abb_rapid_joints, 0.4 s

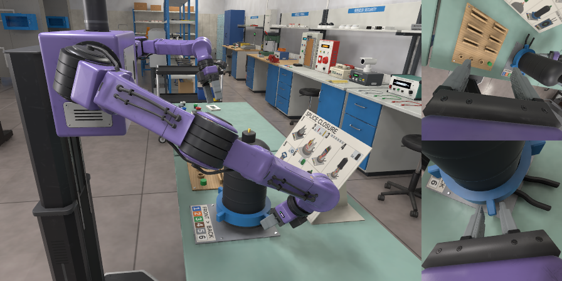R joints 70 32 75 50 106 88 -145, 524 -202 51, -34 51 -79, 84 55 0, 31. L joints 77 91 106 131 76 81 33, 416 272 305, 22 -35 -91, 25 -88 39, 80. Torso joints 834. Base. Camera 250 -860 583, 13 92 -38, 99 -13 2
T_ROB_R: MoveAbsJ [69.9,32.3,74.9,50.2,105.7,88.0,-145.2], vmax, fine, tool0;
T_ROB_R: g_MoveTo 31.5;
T_ROB_L: MoveAbsJ [76.5,90.9,106.0,131.0,76.1,81.5,32.6], vmax, fine, tool0;
T_ROB_L: g_MoveTo 79.8;
Set_torso [834.1];
Set_base [0.0,0.0,0.0];

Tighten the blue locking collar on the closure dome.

T_ROB_R: MoveAbsJ [69.6,35.0,75.6,54.0,106.3,85.1,-141.4], vmax, fine, tool0;
T_ROB_R: g_MoveTo 0.5;
